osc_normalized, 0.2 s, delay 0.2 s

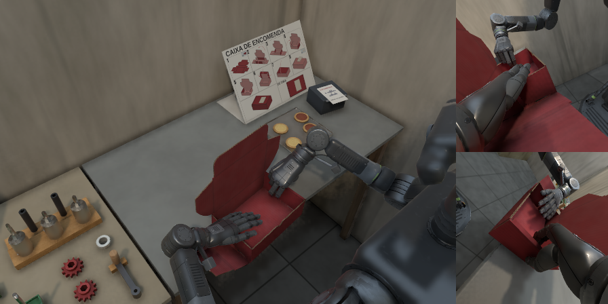R 448 -110 879, 25 10 -96, -14 99 7, 9, tips 11 30 124, 23 53 123, 6 54 122, -10 44 55, -22 42 51. L 388 110 848, -19 -35 -92, -5 94 -35, 28, tips 50 -105 75, 27 -143 96, 4 -153 102, -17 -145 97, -40 -123 85. Base. Camera -52 499 1838, 55 -44 -71, -62 -78 0

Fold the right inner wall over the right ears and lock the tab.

[-0.005, 0.003, 0.003, 0.000, 0.000, 0.000, 1.00, -0.003, -0.019, 0.009, 0.000, 0.013, 0.006, 0.000, 0.013, 0.007, 0.001, -0.001, 0.008, 0.004, -0.006, -0.001, 0.000, 0.000, 0.000, 0.000, 0.000, 0.000, 0.41, -0.009, -0.003, -0.004, 0.000, 0.000, 0.000, 0.000, 0.000, 0.000, 0.000, 0.000, 0.000, 0.000, 0.000, 0.000, 0.000, 0.000, 0.000]
